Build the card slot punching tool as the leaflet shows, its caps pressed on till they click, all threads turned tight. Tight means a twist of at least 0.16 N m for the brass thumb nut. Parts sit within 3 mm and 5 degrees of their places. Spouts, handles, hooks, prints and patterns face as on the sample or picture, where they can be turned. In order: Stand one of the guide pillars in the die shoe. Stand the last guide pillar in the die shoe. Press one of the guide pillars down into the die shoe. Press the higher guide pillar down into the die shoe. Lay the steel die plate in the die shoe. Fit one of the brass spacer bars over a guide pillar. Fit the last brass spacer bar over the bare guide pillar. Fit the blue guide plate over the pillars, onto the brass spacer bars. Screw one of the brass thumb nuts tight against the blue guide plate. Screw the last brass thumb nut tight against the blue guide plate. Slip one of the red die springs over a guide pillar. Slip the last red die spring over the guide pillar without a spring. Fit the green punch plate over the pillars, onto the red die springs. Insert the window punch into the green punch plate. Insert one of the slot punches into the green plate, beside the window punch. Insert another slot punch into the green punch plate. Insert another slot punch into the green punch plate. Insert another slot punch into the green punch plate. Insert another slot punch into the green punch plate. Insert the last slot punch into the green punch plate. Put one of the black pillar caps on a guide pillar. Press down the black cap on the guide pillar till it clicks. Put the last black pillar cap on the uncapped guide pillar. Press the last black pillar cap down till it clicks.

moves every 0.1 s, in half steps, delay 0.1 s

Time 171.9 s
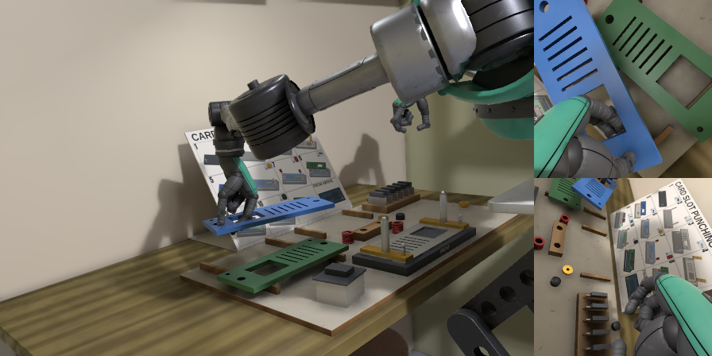C511 R595542593500600500403500476019t517524606i517571607m506544574r490540566l479539559e660523538 L473567500446579470432438460013t516461621i523432625m506434625r490457556l478458551e501512428

L528492523501538498500m500511495
L529490524502538497500
L532490524502538497500
L533492522502536497500
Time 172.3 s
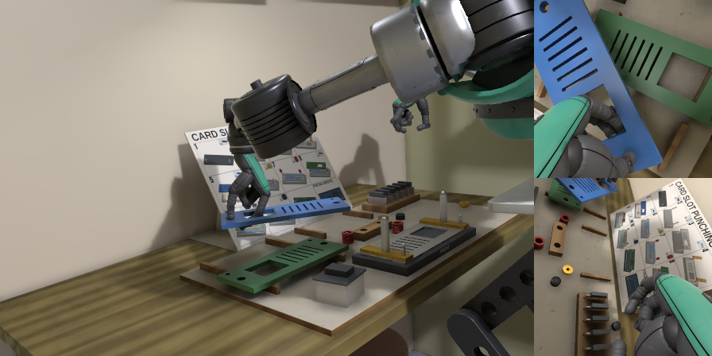C511 R595542593500600500403500476019t517524606i517571607m506544574r490540566l479539559e660523538 L478566506439578486424438480013t516461621i523432625m506434625r490457556l478458551e501512430

L533492522502534497500
L535492524501534496500
L536492525500536497500t503489496
L539492524500536497500
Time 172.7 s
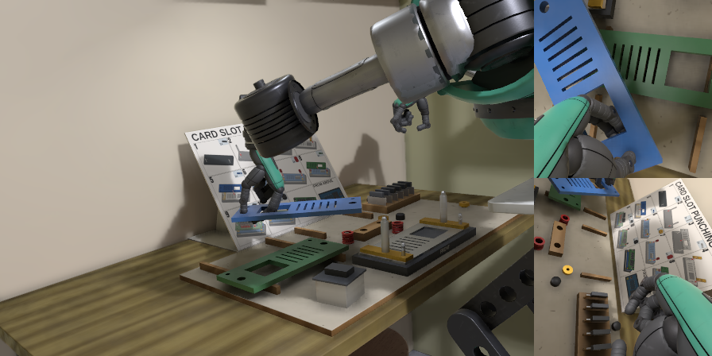C511 R595542593500600500403500476019t517524606i517571607m506544574r490540566l479539559e660523538 L485565512438578503422438500013t516461622i523432625m506434625r490457556l478458551e503512432

L543490522501536498500
L546490522501538498500
L548492523500538497500
L549492522498538496500
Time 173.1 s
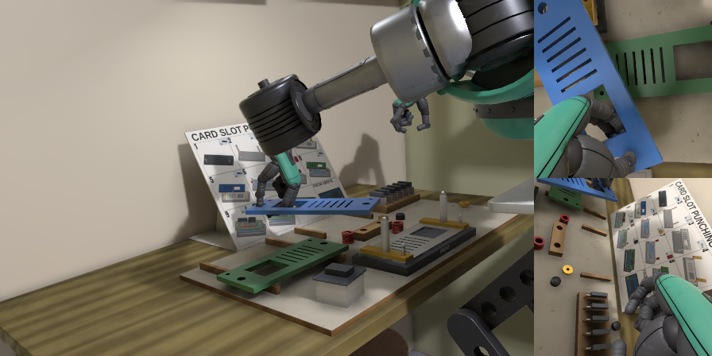C511 R595542593500600500403500476019t517524606i517571607m506544574r490540566l479539559e660523538 L494564518440578520425437522013t517461622i523432625m506434625r490457556l478458551e504512434

L550492520500538497500
L551492518501536496500
L550492517500534497500e506492515
L551492516498534496500
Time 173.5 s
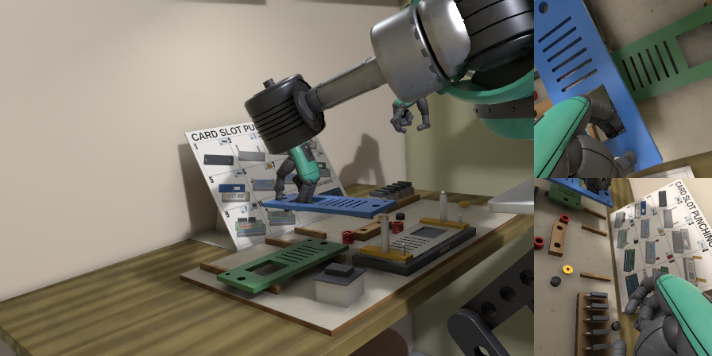C511 R595542594500600500403500476019t517524606i517571607m506544574r490540566l479539559e660523538 L505563523448577536434437541013t517461622i523432625m506434625r490457556l478458551e506513437

L555490516498536496500
L556490515500538497500
L558492513500538497500
L562492511497538498500
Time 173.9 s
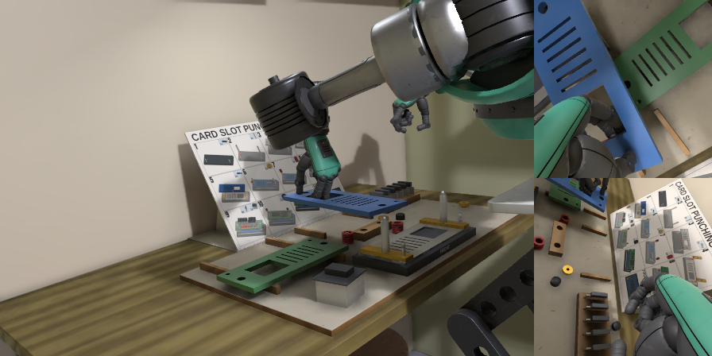C511 R595542593500600500403500476019t517524606i517571607m506544574r490540566l479539559e660523538 L516562527459577549447437557013t517461622i523432625m506434625r490457556l478458551e507512440

L563492510497538498500
L564490508498538499500
L564492505498536499500
L565492504497536498500
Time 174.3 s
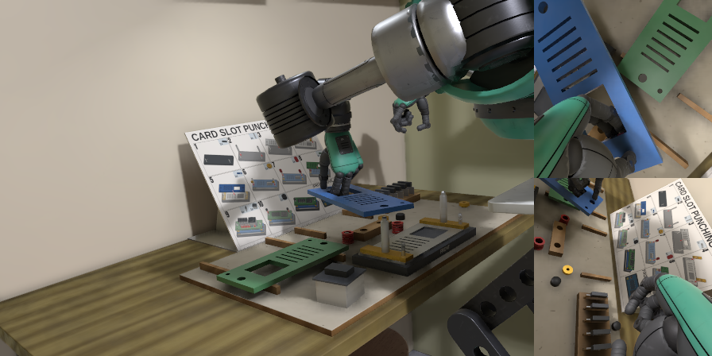C511 R595542593500600500403500476019t517524606i517571607m506544574r490540566l479539559e660523538 L530561530474577558465436569013t517461622i523432625m506434625r490457556l478458551e510512443

L565492504497538498500
L566490502498538499500
L566490499498538499500
L565492496497538498500
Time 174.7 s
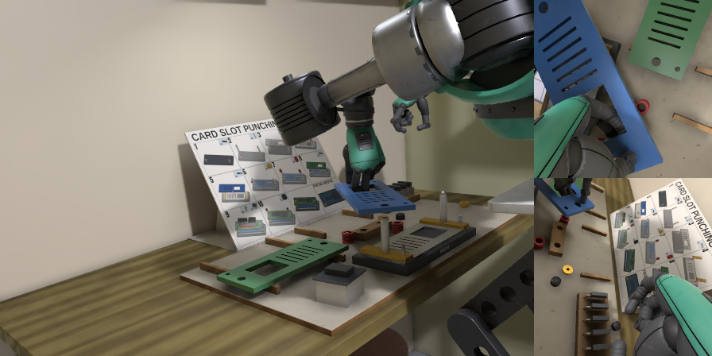C511 R595542593500600500403500476019t517524606i517571607m506544574r490540566l479539559e660523538 L545559531491577563486436575013t517461622i523432625m506434625r490457556l478458551e513512446

L565492494497538498500
L566492492498538499500
L566492489498538499500t503489496m499512494
L565492486497538500500
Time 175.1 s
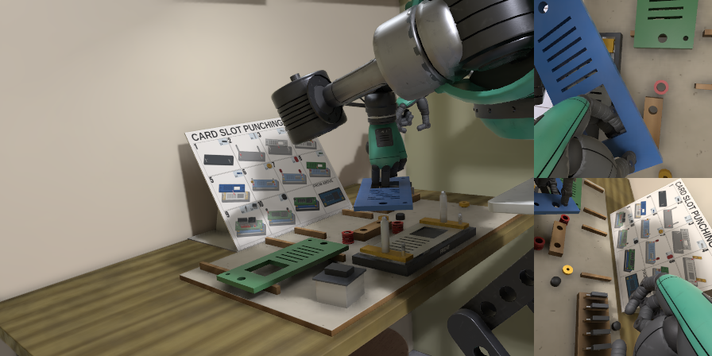C511 R595542593500600500403500476019t517524606i517571607m506544574r490540566l479539559e660523538 L559558530510576564507436576013t517461622i523432625m506434625r490457556l478458551e516512449

L565492486497538500500
L565490486497538500500
L564490485497536500500
L558496486497534500500
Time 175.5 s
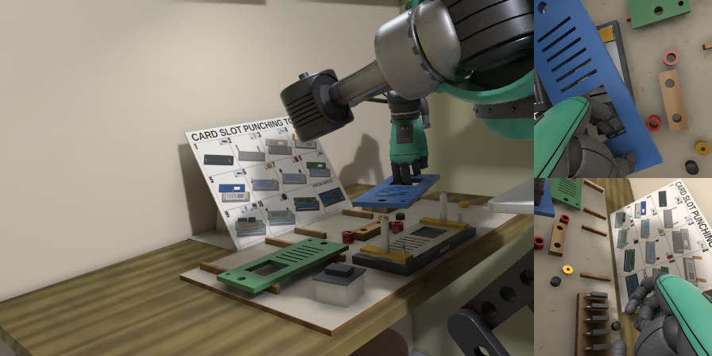C511 R595542593500600500403500476019t517524606i517571607m506544574r490540566l479539559e660523538 L574557528527576559528435571013t517461622i523432625m506434625r490457556l478458551e519511452

L551506488497530500500e514488515
L536514492497520500500e508482513
L518518496497510500500e504486508
L505516496496504502500e502494501
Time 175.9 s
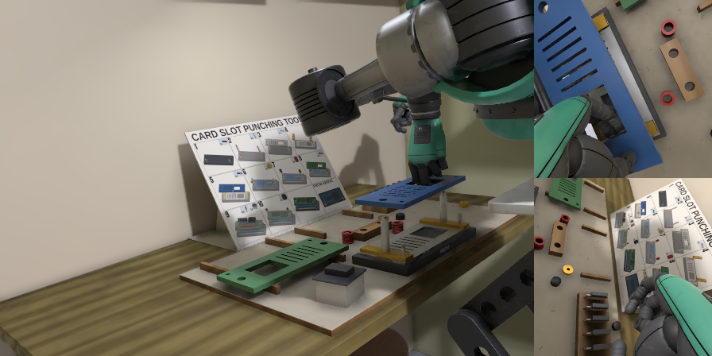C511 R595542593500600500403500476019t517524606i517571607m506544574r490540566l479539559e660523538 L586559525540576551542435563013t517461622i523432625m506434625r490457556l478458551e522509456

L500508497e500494500
hold
hold
hold
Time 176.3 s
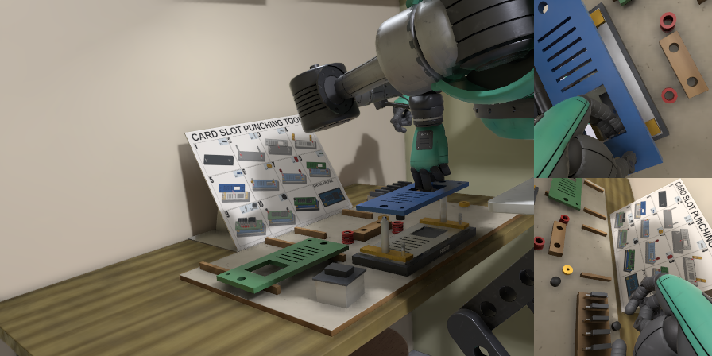C511 R595542593500600500403500476019t517524606i517571607m506544574r490540566l479539559e660523538 L586561525540576551543435563013t517461622i523432625m506434625r490457556l478458551e522509456

hold
L500500500498500503500
L503504500498500506500
L503506500
L503506500496500505500
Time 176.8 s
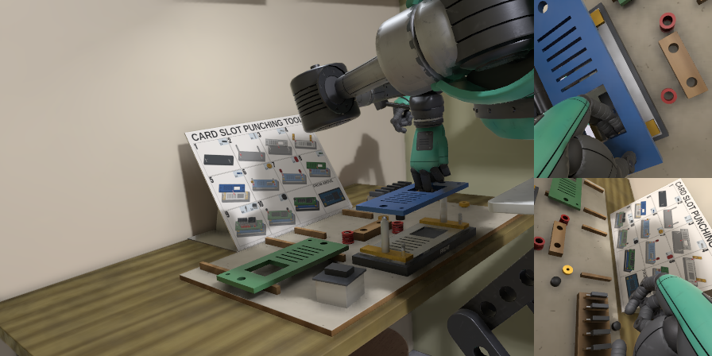C511 R595542593500600500403500476019t517524606i517571607m506544574r490540566l479539559e660523538 L586562525539577551544436563013t517461622i523432625m506434625r490457556l478458551e523509456

L501510498
L501514498
L500516497
L500516497
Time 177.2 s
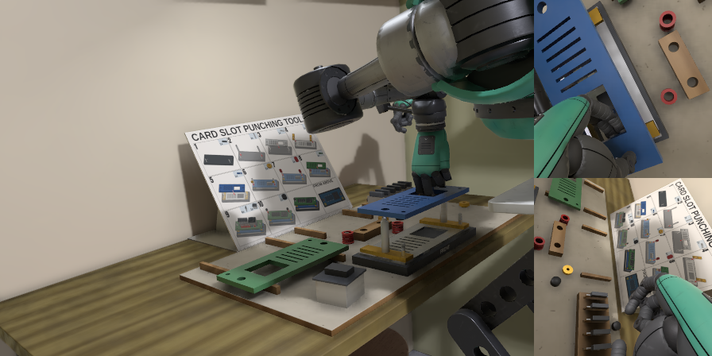C511 R595542593500600500403500476019t517524606i517571607m506544574r490540566l479539559e660523538 L586565525538577550544437563013t517461622i523432625m506434625r490457556l478458551e524510456

L500512497
L498506499499500502500
L498502499500500500500
L500502497501500498500
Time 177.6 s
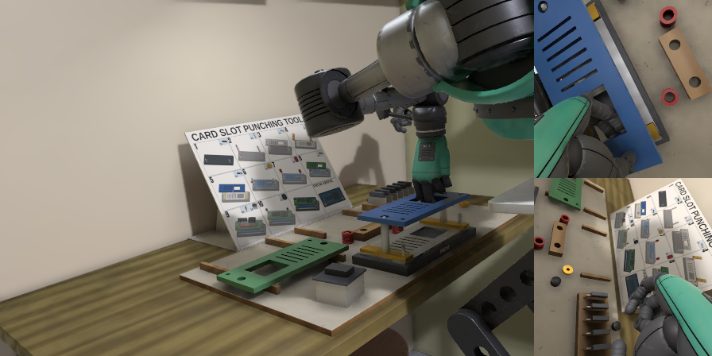C511 R595542593500600500403500476019t517524606i517571607m506544574r490540566l479539559e660523538 L586568525539577551544436563013t516461622i523432625m506434625r490457556l478458551e524511456

L500500497
hold
hold
hold
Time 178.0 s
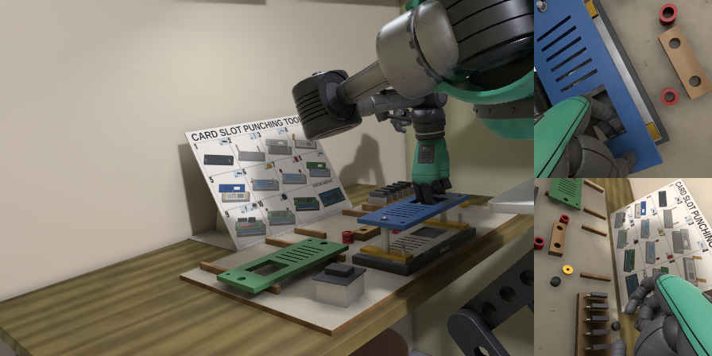C511 R595542593500600500403500476019t517524606i517571607m506544574r490540566l479539559e660523538 L586568525540576552543434562013t516462622i523433625m506435625r490457556l478458551e523512455

L498506499
L498516499
L498526499499498502500
L498530499
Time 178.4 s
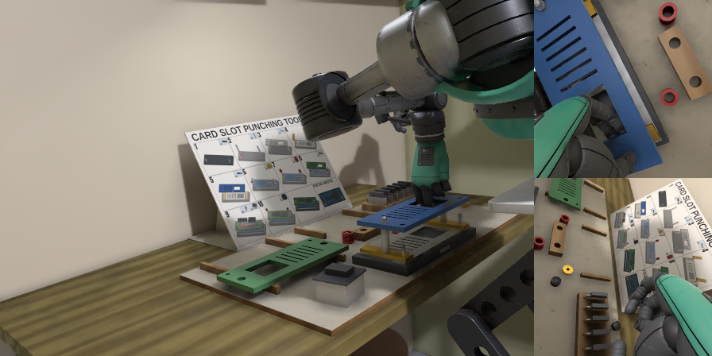C511 R595542593500600500403500476019t517524606i517571607m506544574r490540566l479539559e660523538 L586570525540576552543435562013t516462622i523433625m506434625r490457556l478458551e523512455

L498528499500500500500
L498522499501500498500
L498518496502500497500
L500514497502500497500
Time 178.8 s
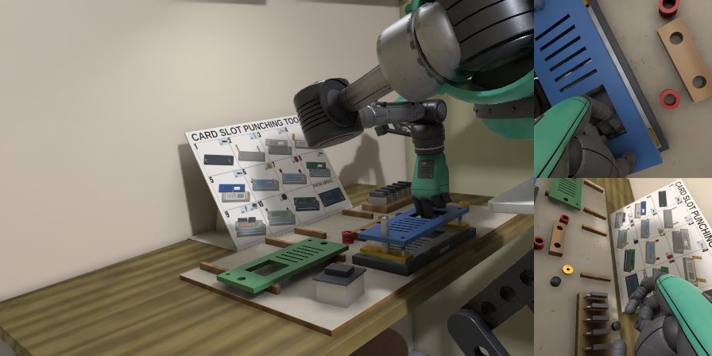C511 R595542593500600500403500476019t517524606i517571607m506544574r490540566l479539559e660523538 L586577525541574554542432561013t517462622i523433625m506435624r490457556l478458551e523516453

L498506499
hold
hold
hold
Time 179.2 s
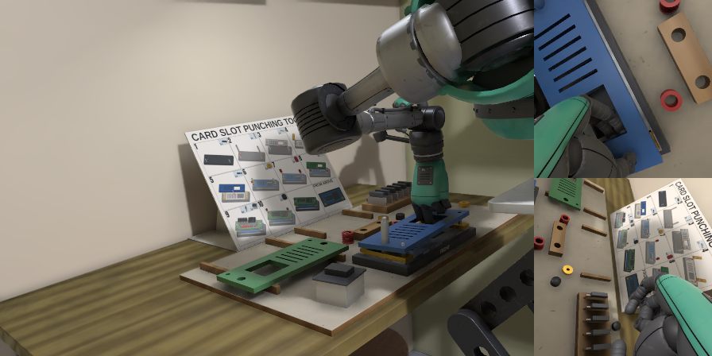C511 R595542593500600500403500476019t517524606i517571607m506544574r490540566l479539559e660523538 L586578525542572555540431560013t517462622i523433625m506435624r490457556l478458551e522517452

hold
L499498502
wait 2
L497504500499500502500t503491497i499508498m500508496
L496506499498500503500t501497499i500503499m500503499
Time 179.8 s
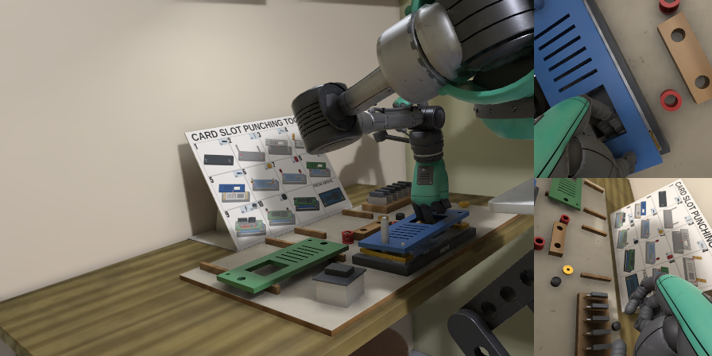C511 R595542593500600500403500476019t517524606i517571607m506544574r490540566l479539559e660523538 L586578525542572555541431560013t516462622i523433625m506435624r490457556l478458551e522517452

L494504498495500504500t500501500i500499500m500499500
L494498498495500504500
L494496498495500504500t500501500m500499500
L494496498495500504500
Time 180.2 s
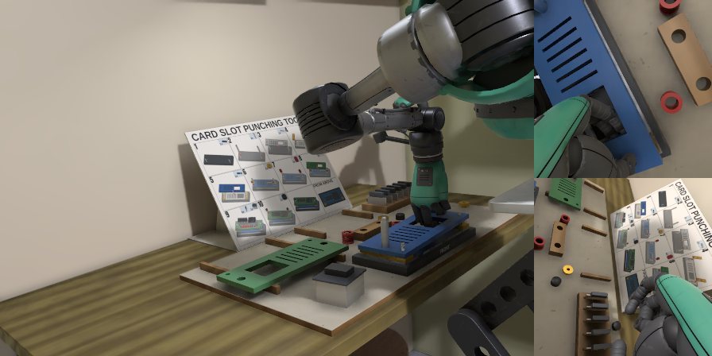C511 R595542593500600500403500476019t517524606i517571607m506544574r490540566l479539559e660523538 L585579525542574554541432561016t516463622i523431625m506433625r490457556l478458551e523517452

L494496498495500504500t501503500i500497500m500498499
L495496496495500504500t500507501m500498499r500501502l500501501
L498498493496500505500t500514502i500491500m500492499
L500500490496500505500t499509502i501495500m500496500r500503504l501502505
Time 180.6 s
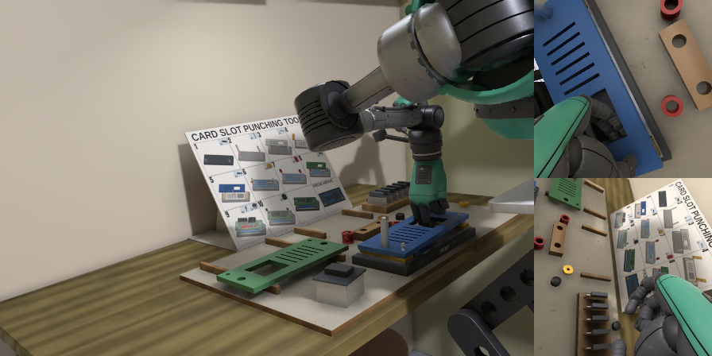C511 R595542593500600500403500476019t517524606i517571607m506544574r490540566l479539559e660523538 L584579524540576551543435563022t516466622i523429625m506430625r490457556l478458551e523516453

L503500490496500502500t499511501i501492499m501491499r500502505l500501504
L506498489496500502500t499511501i501493500m501492501e504508501
Lt500510500i500496500m500495500l501502503e506508499
Lt500506500r500500502l501501503
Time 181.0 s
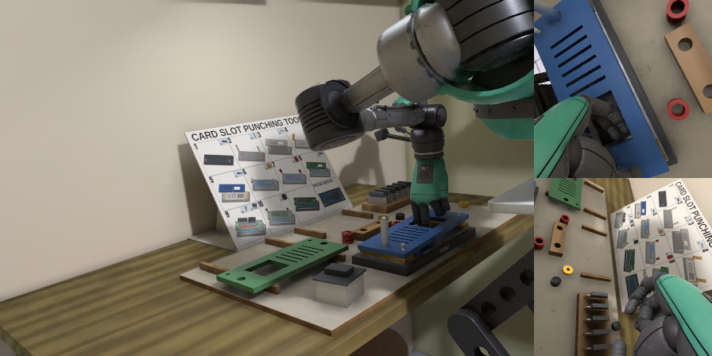C511 R595542593500600500403500476019t517524606i517571607m506544574r490540566l479539559e660523538 L585579522538579549544438565049t515483625i524418625m507419625r490460562l478460556e524517454

Lt500503500i500501500m500501500r500500502l501501503
Li500501500r500500502
Lr500500502
Lr500500502l500500501
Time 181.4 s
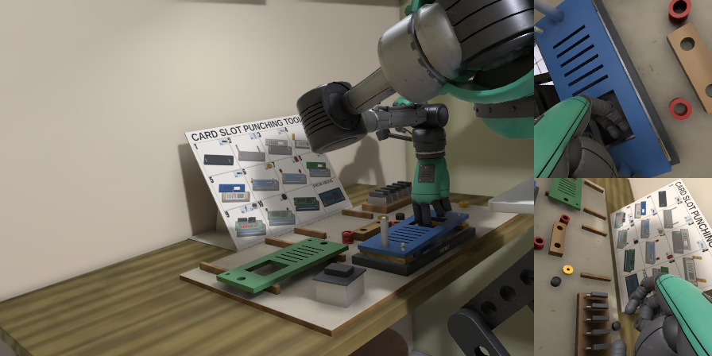C511 R595542593500600500403500476019t517524606i517571607m506544574r490540566l479539559e660523538 L585579522537579549544438565053t515487624i524419625m506419625r490460564l479461559e524517454

L500496500
L500490500
L500484500
L500484500
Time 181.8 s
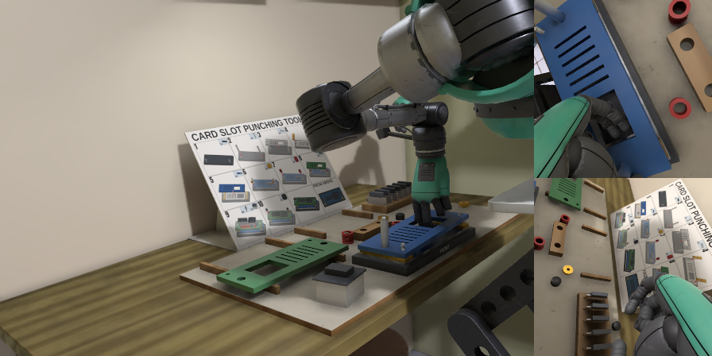C511 R595542593500600500403500476019t517524606i517571607m506544574r490540566l479539559e660523538 L585578522538579549544438565053t515487625i524419625m506420625r490460566l479461560e524516454

L500488500
hold
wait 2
L502500501
L505500504
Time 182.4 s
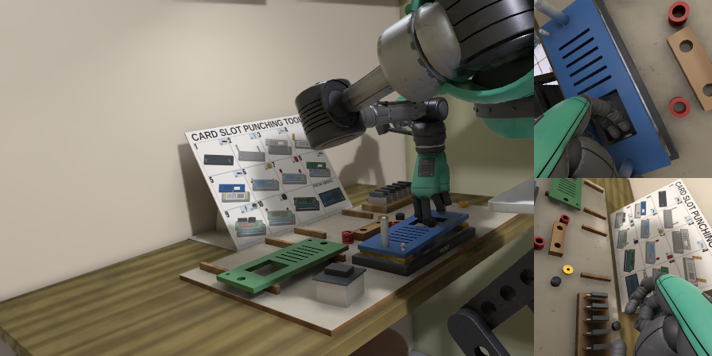C511 R595542593500600500403500476019t517524606i517571607m506544574r490540566l479539559e660523538 L585576522537579549544438565053t515487625i524419625m506420625r490460566l479461560e524516454

L506498505
L508498506
hold
L498500499
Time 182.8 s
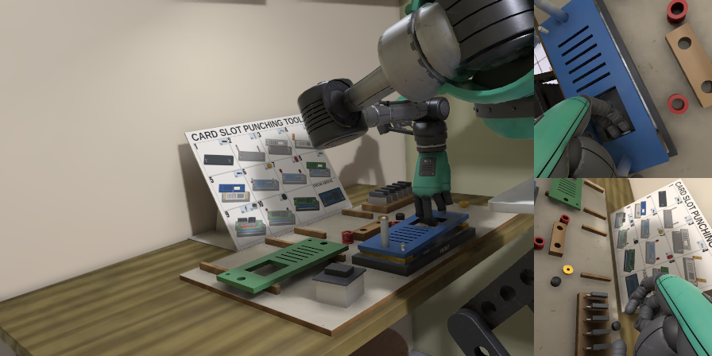C511 R595542593500600500403500476019t517524606i517571607m506544574r490540566l479539559e660523538 L586576523537579549544439565053t515487625i524419625m506419625r490460566l479461560e525515455

hold
hold
hold
hold
L506498492
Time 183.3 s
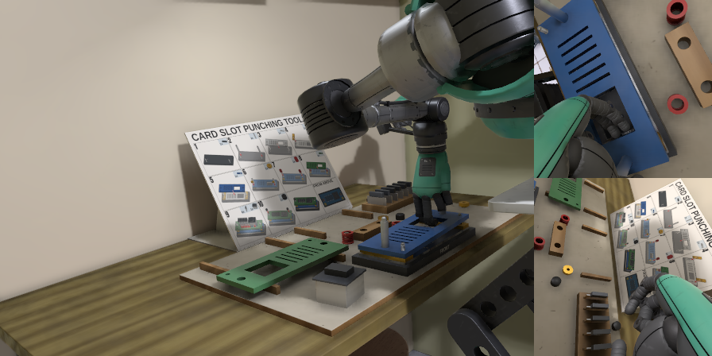C511 R595542593500600500403500476019t517524606i517571607m506544574r490540566l479539559e660523538 L586576523538579549544438565053t515487625i524419625m507419625r490460566l479461560e525515455

L511496486
L514496485
L511496488
L509498492
